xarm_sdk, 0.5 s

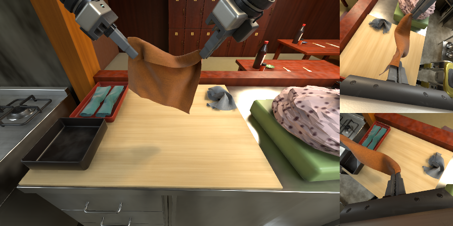R 507 -94 300, 42 38 -83, 67 -74 0, 2. L 515 98 297, 8 -62 -78, -99 -12 0, 2. Base. Head 0 40. Camera 125 0 416, 77 0 -64, 0 -100 0
right.set_servo_cartesian([506.5, -93.7, 299.7, -179.9, -34.3, 42.3])
right.set_gripper_position(15)
left.set_servo_cartesian([515.4, 97.5, 296.9, 180.0, -38.6, -82.9])
left.set_gripper_position(14)
base.move(0.0, 0.0, 0.0)
head.move(0.0, 39.9)

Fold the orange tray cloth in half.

right.set_servo_cartesian([511.6, -94.5, 297.7, -179.9, -33.9, 43.0])
right.set_gripper_position(23)
left.set_servo_cartesian([521.2, 97.1, 298.6, 180.0, -35.9, -85.6])
left.set_gripper_position(22)
base.move(-0.1, 0.0, 0.0)
